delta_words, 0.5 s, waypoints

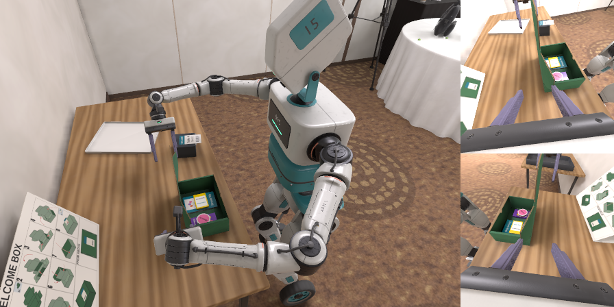R -281 778 892, 20 72 -67, -96 0 -28, 77. L -172 779 519, -19 72 67, 96 0 27, 75. Base. Camera 953, 0 65 76, 100 0 0

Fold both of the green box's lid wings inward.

R right 34 down 1 near 11 tipnear 1 cw 1 close 1 L right 22 up 1 away 27 tipaway 1 ccw 1 close 1 B500500500
